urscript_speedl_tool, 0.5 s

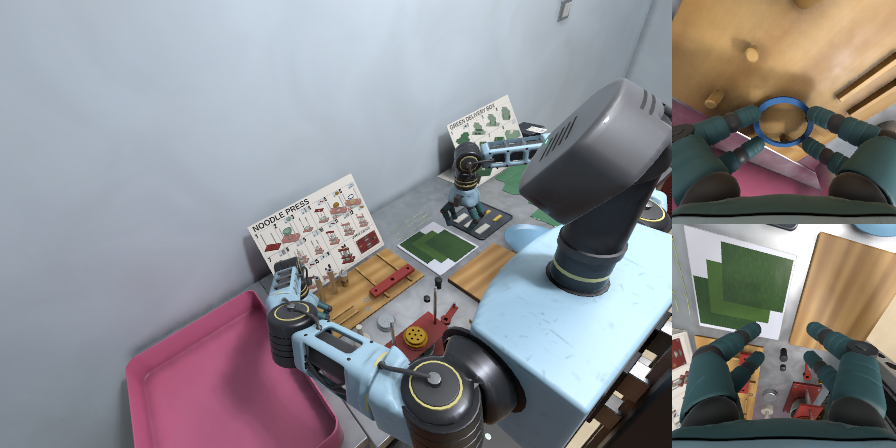R 279 656 775, 0 100 0, 74 0 -68, 46, tips 18 -31 131, 19 31 131, -19 31 131, -19 -31 131. L -215 818 573, 10 99 -14, 98 -12 -15, 40, tips 19 28 112, 19 -29 113, -19 -28 112, -19 27 112. Base. Camera 832, -11 61 79, 98 17 0

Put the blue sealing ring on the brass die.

speedl(in_tool([0.000, 0.000, 0.000, 0.00, 0.00, 0.00]), a=5) # right
rq_move(149) # right
set_thumb([0.000, 0.000, 0.000]) # right
set_index([0.000, 0.000, 0.000]) # right
set_middle([0.000, 0.000, 0.000]) # right
set_ring([0.000, 0.000, 0.000]) # right
speedl(in_tool([-0.042, 0.132, -0.122, 0.05, 0.03, 0.02]), a=5) # left
rq_move(198) # left
set_thumb([0.000, 0.000, 0.000]) # left
set_index([0.000, 0.000, 0.000]) # left
set_middle([0.000, 0.000, 0.000]) # left
set_ring([0.000, 0.000, 0.000]) # left
set_base([0.000, 0.000, 0.000])
